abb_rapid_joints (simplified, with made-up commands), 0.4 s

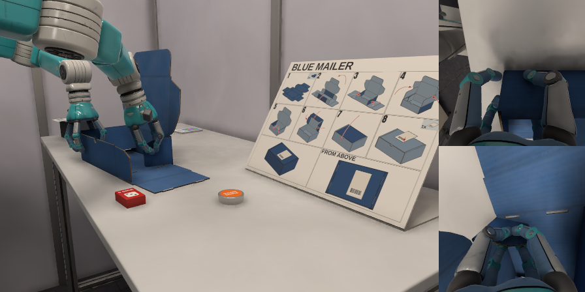R joints 74 27 -79 77 -117 71 118, 553 -87 50, 30 -1 -95, -62 76 -20, 1, tips 0 -7 121, 7 0 122, 0 7 124, -7 0 121. L joints 70 39 -81 100 -104 69 131, 425 99 39, 3 -14 -99, 58 81 -10, 54, tips 0 34 122, 31 0 122, 0 -34 122, -34 0 122. Torso joints 520. Base. Camera 247 -930 244, 50 84 -21, 85 -52 -2
T_ROB_R: MoveAbsJ [74.0,26.9,-79.4,76.6,-116.8,71.5,118.4], v10, fine, tool0;
T_ROB_R: g_MoveTo 0.8;
T_ROB_R: Set_thumb [0.0,-6.8,121.3];
T_ROB_R: Set_index [7.0,0.0,122.2];
T_ROB_R: Set_middle [0.0,7.3,123.5];
T_ROB_R: Set_ring [-6.7,0.0,121.4];
T_ROB_L: MoveAbsJ [69.9,39.1,-81.2,100.3,-104.3,69.2,130.5], v10, fine, tool0;
T_ROB_L: g_MoveTo 54.2;
T_ROB_L: Set_thumb [0.0,33.9,122.2];
T_ROB_L: Set_index [30.6,0.0,121.6];
T_ROB_L: Set_middle [0.0,-33.7,122.1];
T_ROB_L: Set_ring [-33.9,0.0,122.1];
Set_torso [520.3];
Set_base [0.0,0.0,0.0];

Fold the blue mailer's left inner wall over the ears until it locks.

T_ROB_R: MoveAbsJ [73.5,26.0,-79.8,75.2,-116.2,71.2,117.3], v20, fine, tool0;
T_ROB_R: g_MoveTo 0.0;
T_ROB_R: Set_thumb [0.0,17.9,102.1];
T_ROB_R: Set_index [-28.0,0.0,88.3];
T_ROB_R: Set_middle [0.0,-29.7,86.6];
T_ROB_R: Set_ring [26.6,0.0,90.2];
T_ROB_L: MoveAbsJ [70.1,37.9,-82.4,99.5,-104.8,70.7,131.7], v30, fine, tool0;
T_ROB_L: g_MoveTo 35.4;
T_ROB_L: Set_thumb [0.0,25.3,121.1];
T_ROB_L: Set_index [20.6,0.0,119.5];
T_ROB_L: Set_middle [0.0,-22.8,120.0];
T_ROB_L: Set_ring [-21.1,0.0,119.7];
